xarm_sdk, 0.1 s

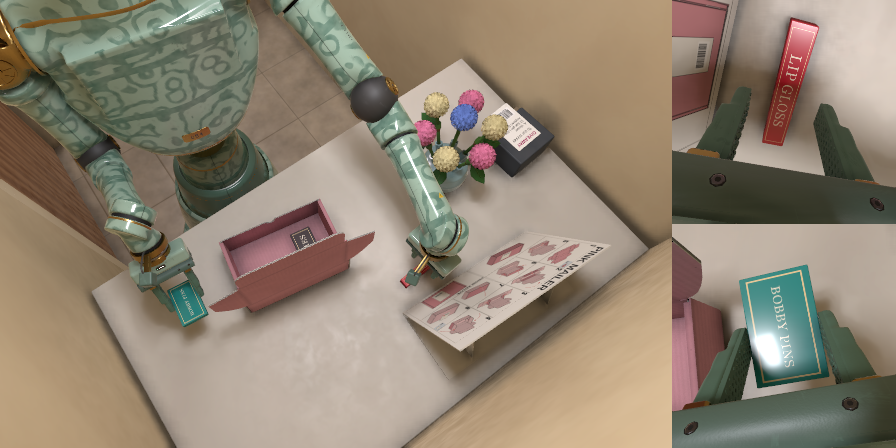R 449 -148 126, 56 5 -83, 10 -100 1, 54. L 572 356 54, 0 0 -100, -96 -28 0, 52. Base. Camera 786 55 1148, -33 13 -94, 41 91 -1
right.set_servo_cartesian([448.8, -147.7, 126.3, 179.6, -34.3, 5.7])
right.set_gripper_position(417)
left.set_servo_cartesian([572.2, 356.2, 54.4, 179.8, 0.0, -73.8])
left.set_gripper_position(402)
base.move(0.0, 0.0, 0.0)

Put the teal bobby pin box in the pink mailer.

right.set_servo_cartesian([426.1, -95.9, 125.0, 180.2, -34.1, 1.4])
right.set_gripper_position(396)
left.set_servo_cartesian([572.7, 356.1, 54.3, 179.8, 0.0, -73.9])
